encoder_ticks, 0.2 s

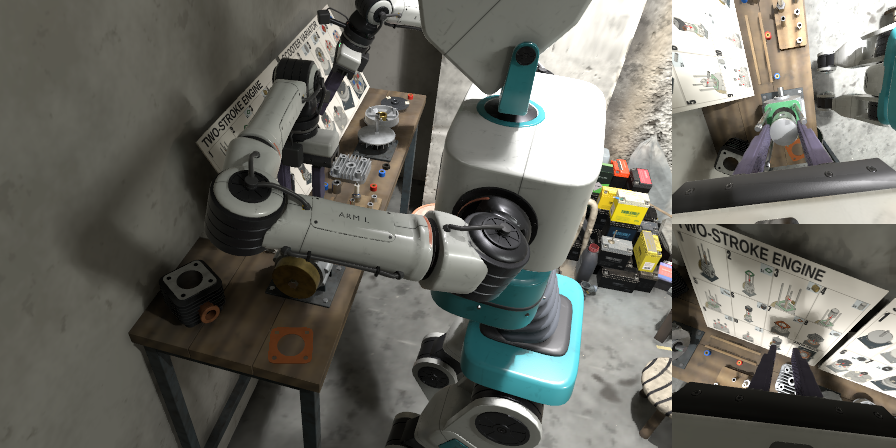R joints 98 62 -77 114 -94 86 33, 505 -258 228, 42 12 -90, 32 -95 3, 28. L joints 107 27 -89 107 -73 94 -5, 394 77 198, 0 0 -100, -100 -9 0, 49. Torso joints 342. Base. Camera 34 773 824, 29 -70 -65, -92 -39 0
3157,2757,1172,3343,975,3022,2424,28,3267,2360,1032,3261,1216,3118,1992,49,342,0,0,2048

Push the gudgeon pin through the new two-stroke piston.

3145,2750,1156,3414,933,3026,2429,26,3268,2361,1032,3260,1216,3119,1992,39,342,0,0,2048
